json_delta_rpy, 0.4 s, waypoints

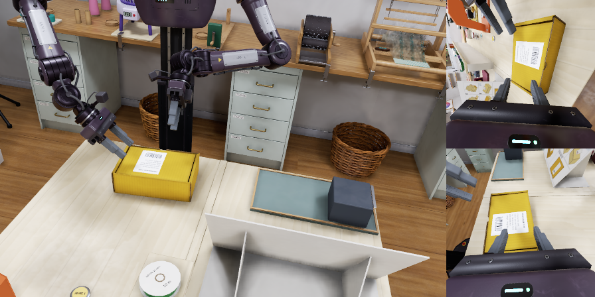R 595 -125 140, 16 73 -67, 98 -19 2, 55. L 500 8 168, 73 -13 -67, -66 11 -74, 43. Base. Camera 1527 47 804, -81 10 -57, 7 99 8

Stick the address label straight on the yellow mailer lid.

{"right": {"position": {"x": -8.1, "y": -47.0, "z": 35.7}, "rotation": {"roll": 0.0, "pitch": 0.2, "yaw": 0.2}}, "left": {"position": {"x": -6.3, "y": 10.5, "z": 18.3}, "rotation": {"roll": 0.1, "pitch": 0.0, "yaw": 0.2}, "grip": 0.41}}
